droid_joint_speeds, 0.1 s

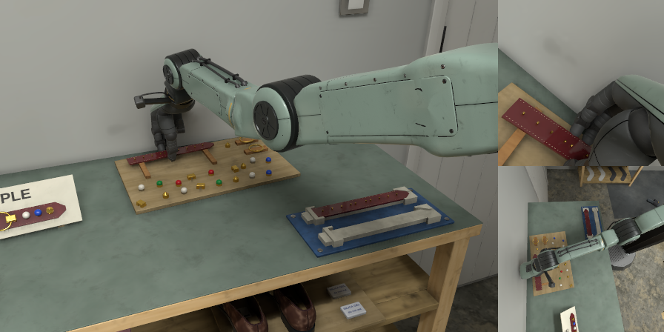R joints 5 61 33 -7 -57 11, 914 -77 878, -1 0 -100, 97 -25 -1, 29, tips 19 31 149, 31 79 150, 8 80 150, -13 49 72. Torso joints 577. Base. Camera -10 431 1393, 68 -56 -48, -64 -77 -1

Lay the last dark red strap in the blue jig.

[0.02, -0.07, 0.34, 0.03, -0.27, -0.06, 0.87, 0.003, -0.011, 0.005, 0.000, 0.000, 0.000, 0.000, 0.000, 0.000, 0.000, 0.000, 0.000, 0.000, 0.000, 0.000, 0.00]
